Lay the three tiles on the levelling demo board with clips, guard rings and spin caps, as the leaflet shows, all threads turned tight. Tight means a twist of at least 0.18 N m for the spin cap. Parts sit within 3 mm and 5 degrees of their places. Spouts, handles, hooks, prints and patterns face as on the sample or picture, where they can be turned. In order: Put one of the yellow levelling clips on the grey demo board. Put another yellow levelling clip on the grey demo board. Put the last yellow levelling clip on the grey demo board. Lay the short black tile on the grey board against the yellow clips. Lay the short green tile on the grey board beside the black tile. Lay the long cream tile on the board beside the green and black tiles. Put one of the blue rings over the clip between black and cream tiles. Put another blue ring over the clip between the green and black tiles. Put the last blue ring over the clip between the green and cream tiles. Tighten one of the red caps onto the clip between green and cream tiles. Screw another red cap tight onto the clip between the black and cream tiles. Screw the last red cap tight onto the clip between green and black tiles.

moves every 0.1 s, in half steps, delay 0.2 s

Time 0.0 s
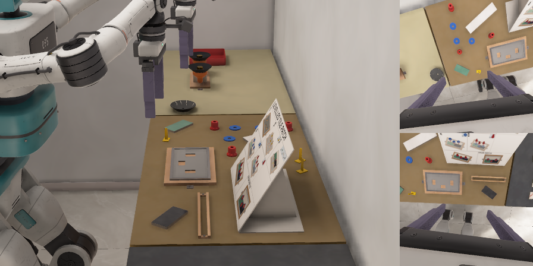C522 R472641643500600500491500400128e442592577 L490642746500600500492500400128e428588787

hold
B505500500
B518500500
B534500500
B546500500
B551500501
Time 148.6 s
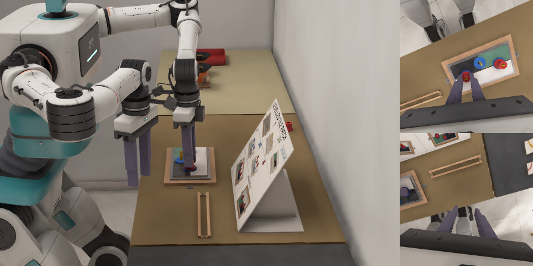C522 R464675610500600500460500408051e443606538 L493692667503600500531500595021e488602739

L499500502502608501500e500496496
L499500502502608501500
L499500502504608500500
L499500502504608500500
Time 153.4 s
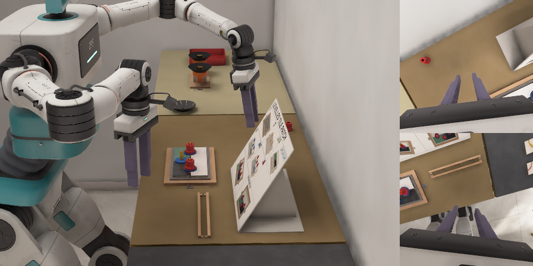C522 R464675610500600500460500408051e443606538 L542683719516599496474500403036e475602770

L579500583502450490500
L571502577504454491500
L556510559503466493500
L534528533501480496500
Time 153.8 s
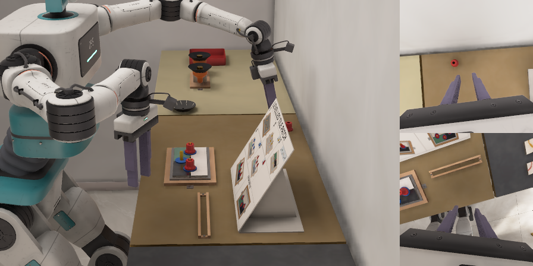C522 R464676610500600500460500408051e443606538 L560683739522597503514500401036e477603767

L516532513501492498500
L506524502501498498500
L500510500
L501504498
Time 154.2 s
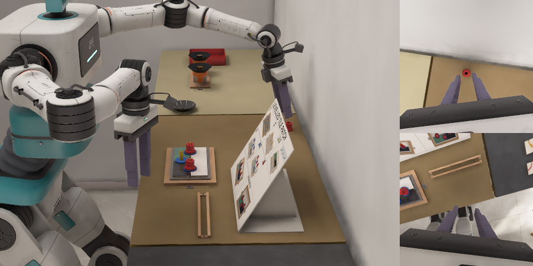C522 R464676610500600500460500408051e443606538 L568687748524597508531500405036e481608761

hold
hold
hold
hold
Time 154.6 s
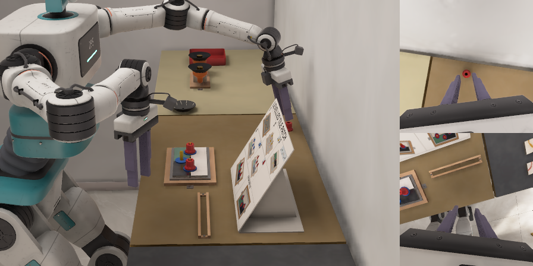C522 R464676610500600500460500408051e443606538 L568689748524597508531500405036e481608761

L502512501
L506524502
L507530503
L507530503
L506526502
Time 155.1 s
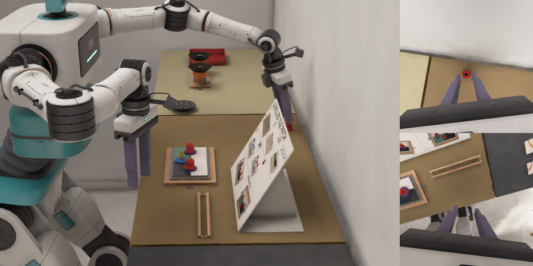C522 R464675610500600500460500408051e443606538 L569692748524597508531500405036e481610760

L504518500
L502508501
hold
L500500500500500500479
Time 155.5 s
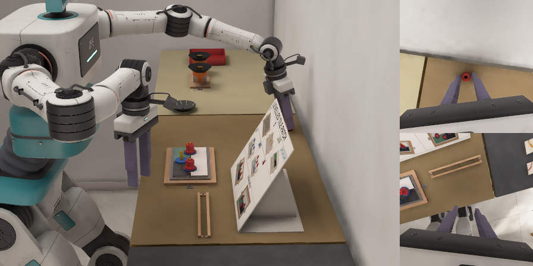C522 R464676610500600500460500408051e443606538 L570697748524597508531500405036e483613757

hold
L500500500
hold
hold
